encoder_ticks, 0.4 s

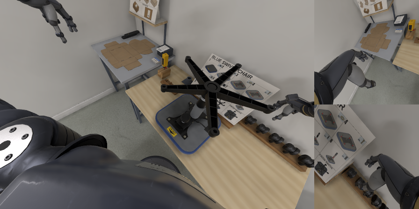R joints 53 68 -58 85 59 -53 33, 597 -473 232, 0 2 -100, 98 -21 0, 66, tips 15 7 125, 23 87 126, 6 87 125, -10 40 66, -21 39 60. L joints 88 90 -50 104 77 -97 34, 429 528 532, 0 0 -100, -91 -42 0, 78, tips 15 0 124, 24 -93 126, 6 -93 125, -10 -40 66, -21 -39 59. Torso joints 729. Base. Head 21 57. Camera 116 25 727, 51 20 -84, 36 -93 0
2652,2823,1385,3018,2721,1444,2428,66,15,7,125,23,87,126,6,87,125,-10,40,66,-21,39,60,3047,3073,1476,3234,2920,949,2431,78,15,0,124,24,-93,126,6,-93,125,-10,-40,66,-21,-39,59,729,0,0,2048,2286,2694

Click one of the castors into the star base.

2610,2699,1338,2887,2526,1466,2666,66,15,7,125,23,87,126,6,87,125,-10,40,66,-21,39,59,3045,3076,1474,3237,2921,954,2433,78,15,1,124,24,-93,126,6,-93,125,-10,-40,66,-21,-39,60,730,0,0,2048,2284,2693
